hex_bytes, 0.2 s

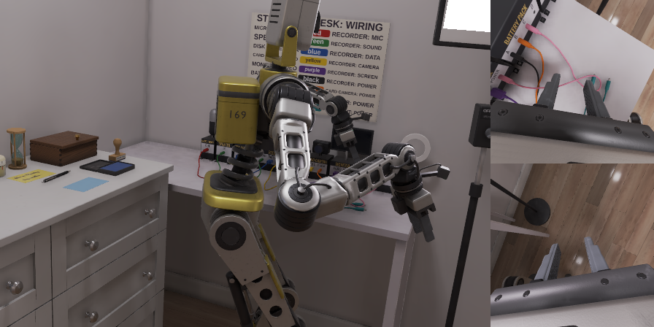R 461 465 1201, 45 89 11, 22 1 -98, 41. L 431 463 1841, 46 89 -6, -12 0 -99, 40. Base. Camera 1346, 2 26 96, 100 -8 0

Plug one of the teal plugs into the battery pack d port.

8047F7808800800800A1A7FA7F77FD800800800A3D8008007CF
